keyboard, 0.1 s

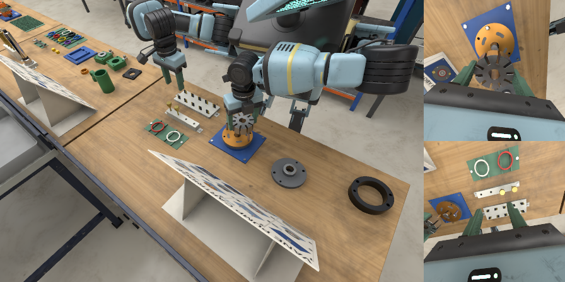R -167 502 679, 0 100 0, -77 0 63, 54. L 62 578 545, 1 100 -1, 95 0 32, 76. Base. Camera 1522, -5 77 63, 100 7 0

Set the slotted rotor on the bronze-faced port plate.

L> a3 f8 w6 e1 x10
